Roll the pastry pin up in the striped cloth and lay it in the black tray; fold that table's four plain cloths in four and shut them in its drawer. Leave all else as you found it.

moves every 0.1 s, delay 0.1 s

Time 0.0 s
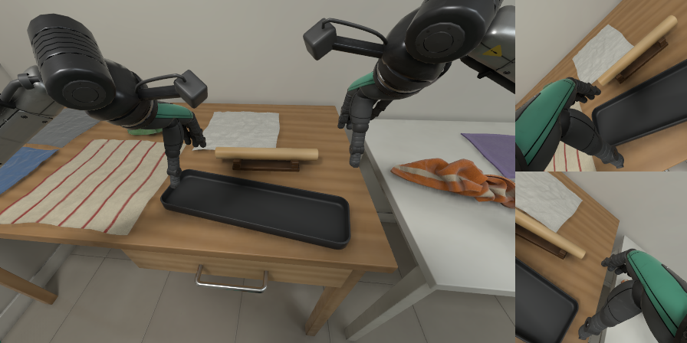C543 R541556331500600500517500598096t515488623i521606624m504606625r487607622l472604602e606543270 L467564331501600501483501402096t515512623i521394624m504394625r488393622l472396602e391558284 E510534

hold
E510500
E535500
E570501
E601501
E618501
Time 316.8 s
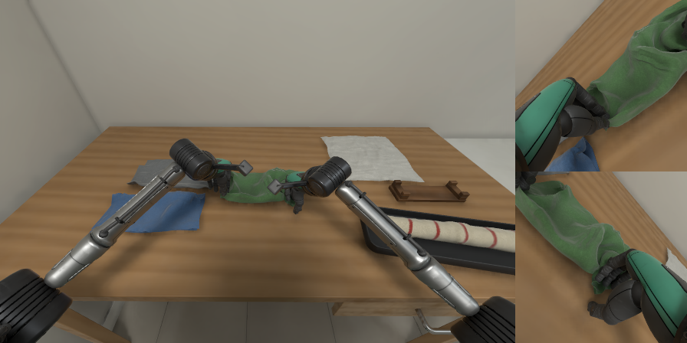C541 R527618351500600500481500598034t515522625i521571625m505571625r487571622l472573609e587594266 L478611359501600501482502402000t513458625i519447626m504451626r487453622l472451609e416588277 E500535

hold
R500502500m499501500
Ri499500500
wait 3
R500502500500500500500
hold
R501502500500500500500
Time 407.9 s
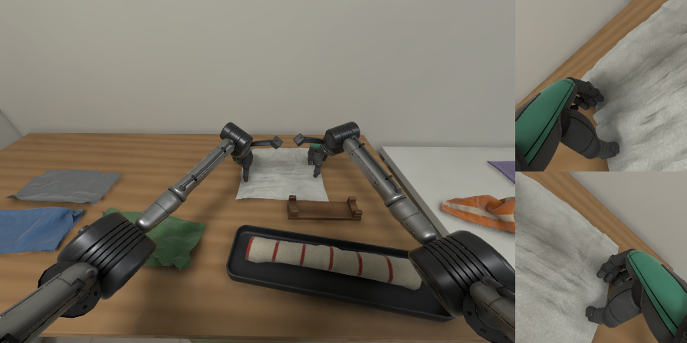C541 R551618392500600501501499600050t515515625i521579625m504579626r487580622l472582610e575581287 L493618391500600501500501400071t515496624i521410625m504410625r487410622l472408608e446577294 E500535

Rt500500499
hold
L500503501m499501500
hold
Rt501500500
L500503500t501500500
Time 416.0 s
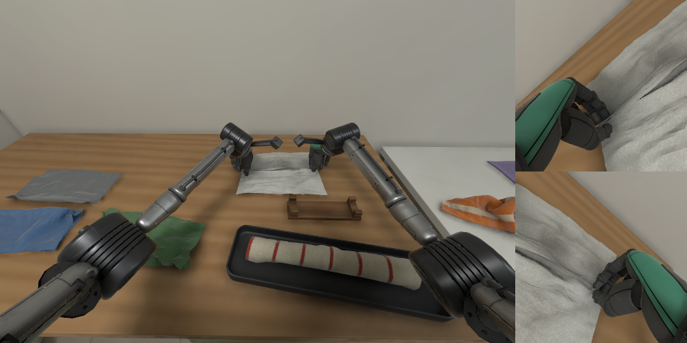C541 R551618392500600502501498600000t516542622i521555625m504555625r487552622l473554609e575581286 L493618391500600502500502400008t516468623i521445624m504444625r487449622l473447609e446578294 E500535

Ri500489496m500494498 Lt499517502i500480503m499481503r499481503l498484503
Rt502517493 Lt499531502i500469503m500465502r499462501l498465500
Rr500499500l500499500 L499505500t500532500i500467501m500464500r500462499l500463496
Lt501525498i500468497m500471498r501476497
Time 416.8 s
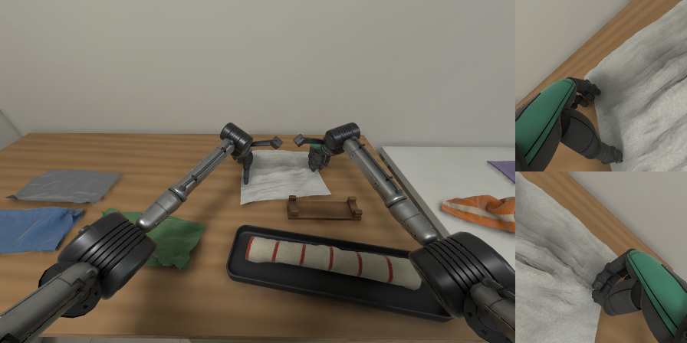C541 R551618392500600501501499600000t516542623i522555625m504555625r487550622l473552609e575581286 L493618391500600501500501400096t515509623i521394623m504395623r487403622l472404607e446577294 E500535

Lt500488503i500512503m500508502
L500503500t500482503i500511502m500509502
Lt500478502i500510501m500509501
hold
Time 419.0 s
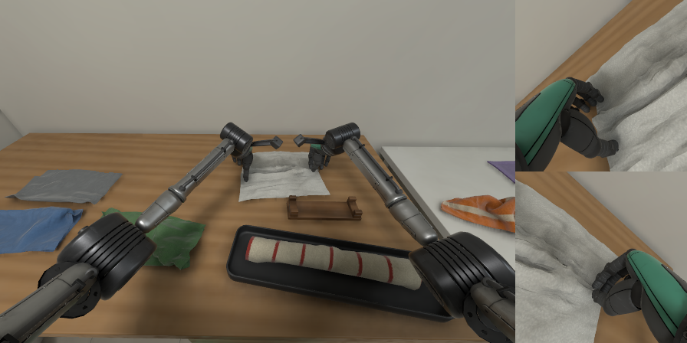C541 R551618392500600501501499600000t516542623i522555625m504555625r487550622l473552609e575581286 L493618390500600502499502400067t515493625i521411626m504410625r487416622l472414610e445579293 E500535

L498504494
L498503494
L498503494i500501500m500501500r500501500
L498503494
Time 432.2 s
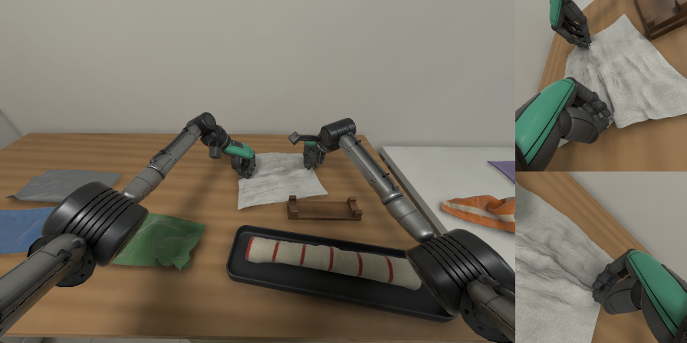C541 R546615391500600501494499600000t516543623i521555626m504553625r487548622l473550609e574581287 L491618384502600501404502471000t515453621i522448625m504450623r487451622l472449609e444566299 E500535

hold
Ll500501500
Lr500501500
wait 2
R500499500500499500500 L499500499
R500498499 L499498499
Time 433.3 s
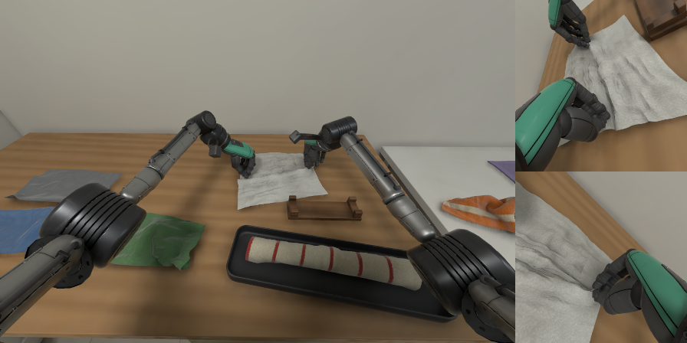C541 R546614390500600501493499600000t516543623i521555626m504553625r487548622l473550609e575581287 L491616383500600501404501471000t513451620i520447626m503449624r487453622l472450609e443567299 E500535

R500494498 L500492500499499500500
R499495499 L500494500499498500500l500501500
L500497499t504486493r500499500l501500500
Li497513494r500497500l500496500
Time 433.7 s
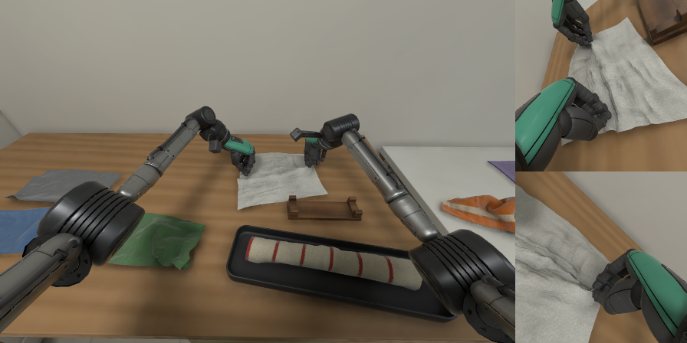C541 R545612390500600501493499600000t516543623i521555626m504553625r487548622l473550609e575580287 L491614383500600500405500469000t514451621i523448625m504449624r487452622l472451609e443566299 E500535

R500500499 Ll500496500
Lt503490496i497511496m501504499
Lt501499499i498506498m500502500r500499500
Lt500507502i499502500m500500501
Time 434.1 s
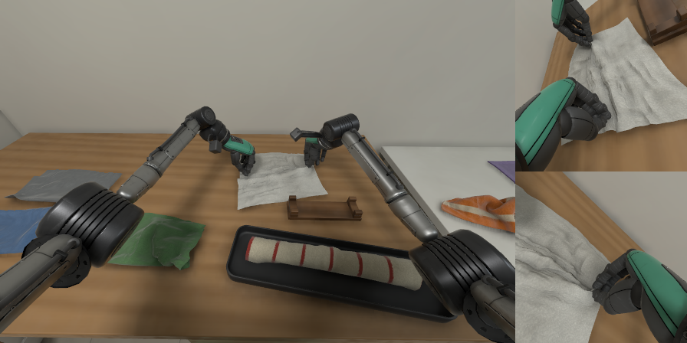C541 R545612390500600501493499600000t516543623i521555626m504553625r487548622l473550609e575580287 L491614383500600500405500469000t514452621i522447626m504449625r487450622l472447609e443566299 E500535

Lt500506501
L500499499500499500500t500507501i500499500m500496500r500497500l500497500
L500499499500497500500t500515502i501490501m499490501r500488501l499491501
L500499499500494500500t500521502i501483501m499485501r500484500l500483501
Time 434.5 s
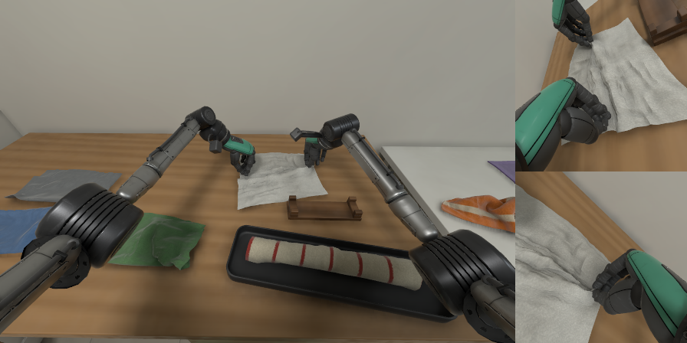C541 R545612390500600501493499600000t516543623i521555626m504553625r487548622l473550609e575580287 L491613383500600500405500467000t514461623i522445626m504445625r487445622l472443609e442567299 E500535

R500500500500499500500 L500498499500493500500t500518501i500479501m500483500r500483500l500486500
L500498498500491500500i499489499r500490499
L501497498501488499500r500494500l501494499
R500500499500499500500 L501497498501486499500t501501500
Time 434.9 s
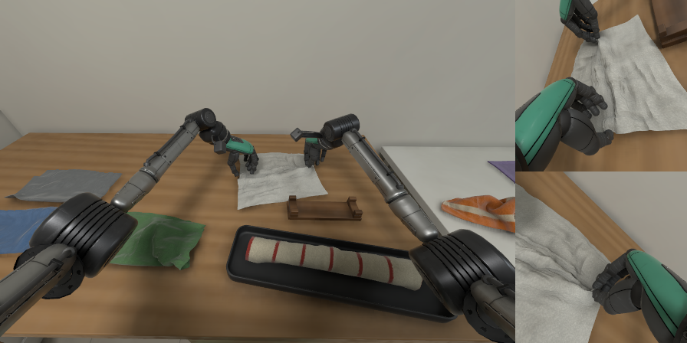C541 R545612390500600501492499600000t516543623i521555626m504553625r487548622l473550609e575580287 L491613382501600500411501455035t514478624i522428626m503429625r487429622l472429609e438572296 E500535

L501497498500486500500
R500500500500499500500 L500498498500485500500t501499501
R500500500 L500499498500485500500
R500500500500499500500 L500499499500485500500
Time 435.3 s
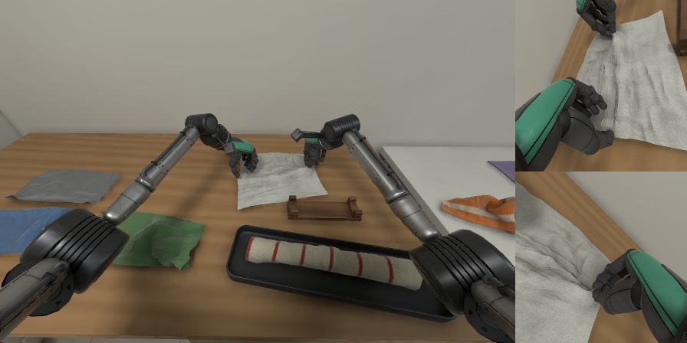C541 R545612390500600501491499600000t516543623i521555626m504553625r487548622l473550609e575580287 L491612382501600501423501437035t515478624i521428626m504429625r487428622l473426609e435576293 E500535

L501499499500485500500i500501499
R500500500500499500500 L501500499501485500500
L500500499500485500500
R500500499500499500500 L500500500500485500500
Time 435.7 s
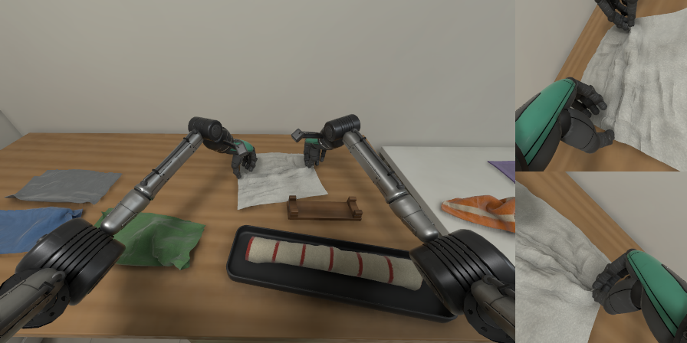C541 R545613390500600501490499599000t516543623i521555626m504553625r487548622l473550609e576580287 L491612381501600501438502421034t515478625i521429625m504429625r487428622l473426609e433579291 E500535

R500500499500499500500 L500500500500485500500
R500500500500499500500 L501500499500485500500
R500500500500499500500 L501499499500485500500
R500500500500498500500 L500499499500485501500
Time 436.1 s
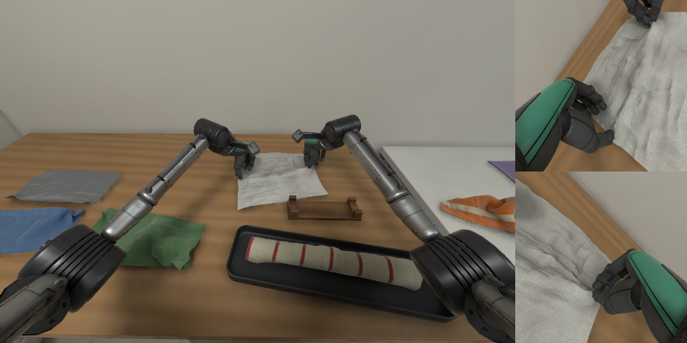C541 R545613390500600501488499599000t516543623i521555626m504553625r487548622l473550609e576580287 L491612381501600501457502410034t515478625i521429625m504428625r487428622l473426609e434581290 E500535

L500500499500485501500
L501500499500485500500
R500500500501499500500 L501500500500485500500
L500500500500485500500
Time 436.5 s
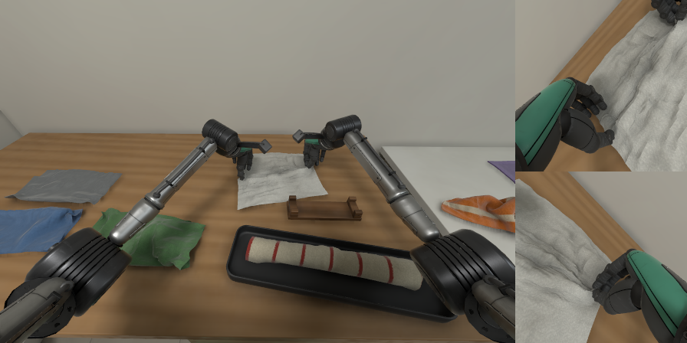C541 R545613390500600501486499599000t516543623i521555626m504553625r487548622l473550609e576580286 L491612381501600501478501402034t515478625i521429625m504428625r487428622l473426609e436582290 E500535

R500501499500499500500 L500500499500486500500
L500499499500488501500
R500500500 L500499500500490501500
L500499500500493500500
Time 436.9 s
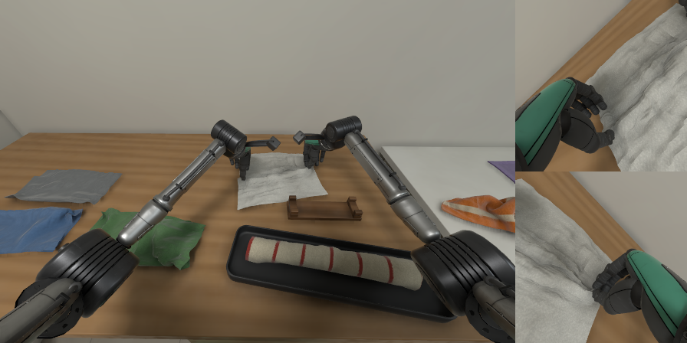C541 R545613390500600501485499599000t516543623i521555626m504553625r487548622l473550609e576581286 L491612381500600501496501400034t515478625i521429625m504428625r487428622l473426609e439583290 E500535

R500499500500499500500 L500500499500495500500
L500500500500497500500
hold
L500499500
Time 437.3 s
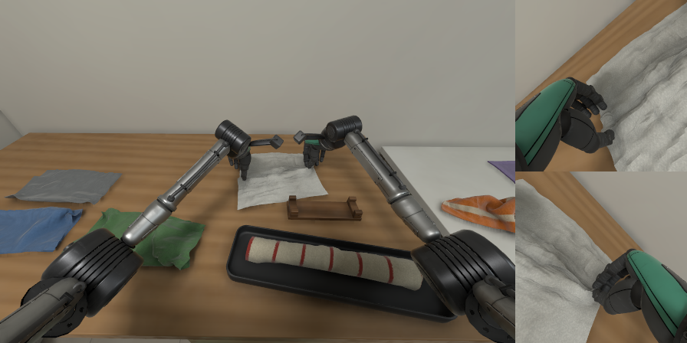C541 R545613390500600501484499599000t516543623i521555626m504553625r487548622l473550609e576580286 L491612381500600501501501400034t515478625i521429625m504428625r487428622l473426609e440583290 E500535

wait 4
R500499499
hold
hold
hold
L500504497t500499500m500501500r500502500l500501500
L500508494t500497500r500503500l500503500
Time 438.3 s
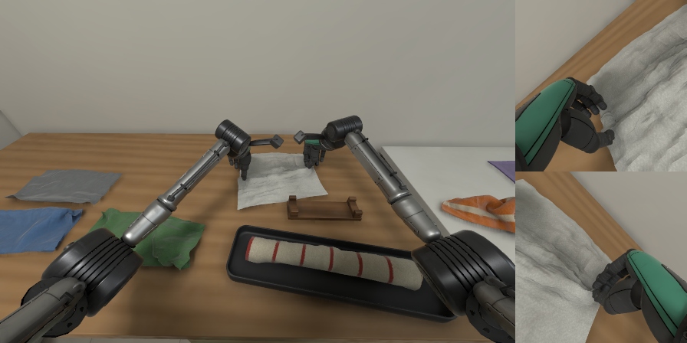C541 R545613390500600501484499599000t516543623i521555626m504553625r487548622l473550609e576580286 L491612381500600501501501400033t515477625i521429625m504429625r487428622l473426609e440583290 E500535

L500511494t501490498i499504499m501503499
L500511497t500498500i500500501m500501500
L501508499t501493499i500503500m500502500
Lt500504501i500500501m500500501
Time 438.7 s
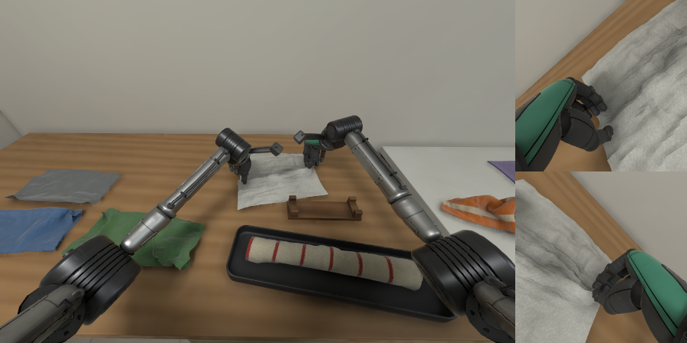C541 R545613390500600501484499599000t516543623i521555626m504553625r487548622l473550609e576580286 L491617379500600501501501400026t515472624i521430625m504431625r487431622l473429609e440585288 E500535

hold
hold
hold
hold
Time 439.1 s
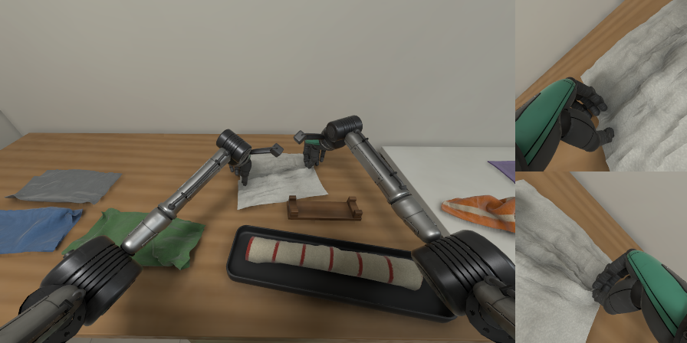C541 R545613390500600501484499599000t516543623i521555626m504553625r487548622l473550609e576580286 L492617379500600501501501400029t515475625i521431626m504431626r487431622l473429609e440585288 E500535

L500500500
L500501500
L500503500
L500503500
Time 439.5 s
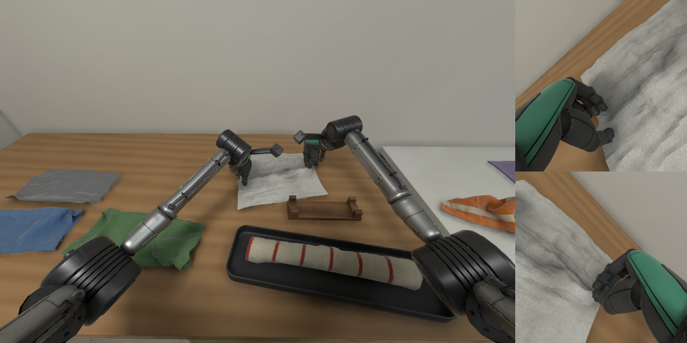C541 R545613390500600501484499599000t516543623i521555626m504553625r487548622l473550609e576580286 L492617379500600501501501400029t515475625i521431626m504431626r487431622l473429609e440585288 E500535

L500503499
L500503499
L499504500
Lt500501500
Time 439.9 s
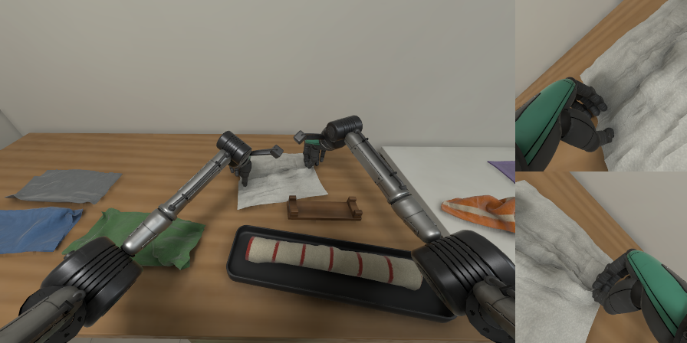C541 R545613390500600501484499599000t516543623i521555626m504553625r487548622l473550609e576580287 L492618380500600501501501400029t515475624i521431626m504431626r487431622l473429609e440585288 E500535

Lm500500499
hold
hold
hold
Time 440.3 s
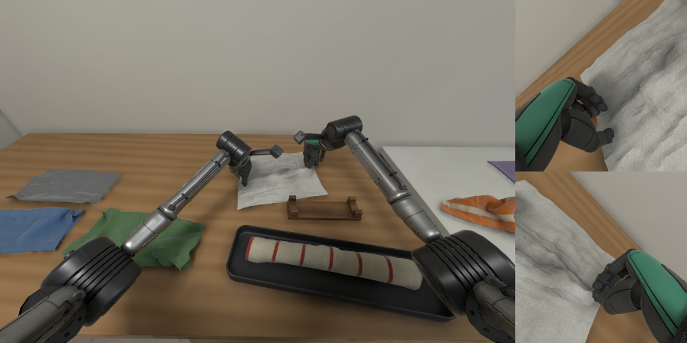C541 R545613390500600501484499599000t516543623i521555626m504553625r487548622l473550609e576580286 L492618380500600501501501400029t515475624i521431625m504431625r487431622l473429609e440585288 E500535

Lt499501500m500500501
Li500500499
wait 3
Li500498501m500501500r500501500
Lt500496500i500503501m500505500r500506500l500505500
L500504499
Li500506500m500505500r500506500l500505500
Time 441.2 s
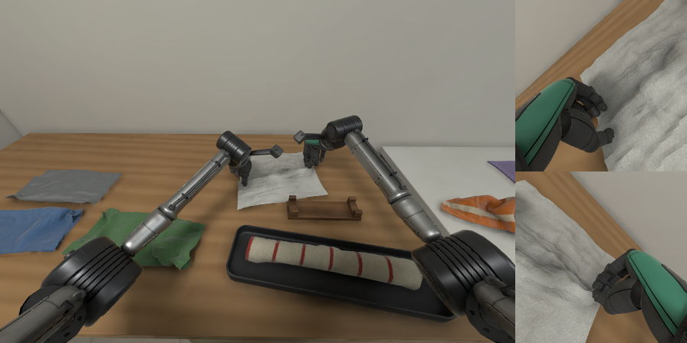C541 R545613390500600501484499599000t516543623i521555626m504553625r487548622l473550609e576580287 L492618380500600501501501400025t515473624i521432626m504435625r487435622l472433609e440585288 E500535

Lt500496500i500506500m500505500r500506500l500505500
Lt500496500i500506500m500505500r500506500l500505500
Lt500496500i500507500m500505500r500506500l500505500
Lt500496500i500507499m500505500r500506500l500505500
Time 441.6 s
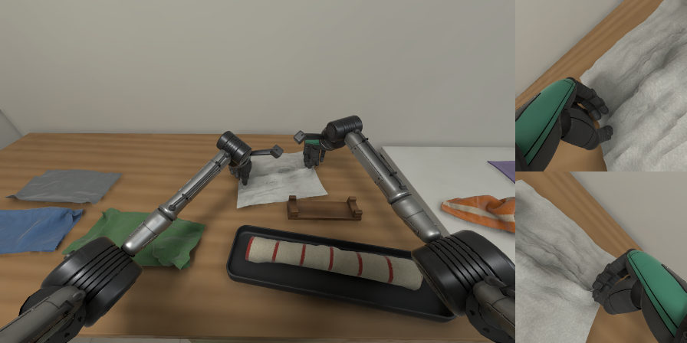C541 R545613390500600501484499599000t516543623i521555626m504553625r487548622l473550609e576580286 L492618380500600502501502400015t515469624i521438626m504441625r487443622l472439609e440585288 E500535

Lt500496500i500507499m500505500r500506500l500505500
Lt500495500i500507500m500505500r500506499l500505500
Lt500495500m500505500r500506499l500505500
Lt500495500i500506500m500505500r500505500l500505500
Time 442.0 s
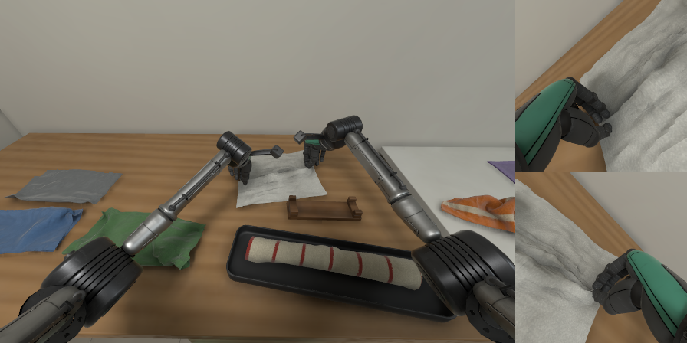C541 R545613390500600501484499599000t516543623i521555626m504553625r487548622l473550609e576580287 L492618380500600502501502400004t515465625i521446626m504447626r487450621l472445609e440585288 E500535

L499505500t500494500i500507499m500506500l500505500
Lt500493499m500506499l501505500
L499504500t501490497i499506498m500503498
Lt502479493i499510496m501506497
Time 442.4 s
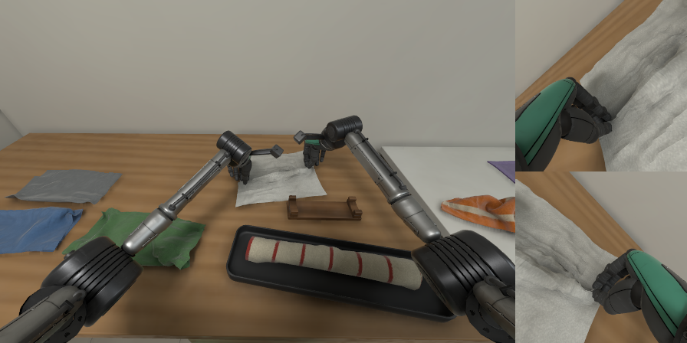C541 R545613390500600501484499599000t516543623i521555626m504553625r487548622l473550609e576580287 L492618380500600501501501400000t515465626i521451625m504450626r487453622l472451609e440585288 E500535

Lt503470488i498515494m501508496
Lt503470487i498515493m501509496
hold
hold
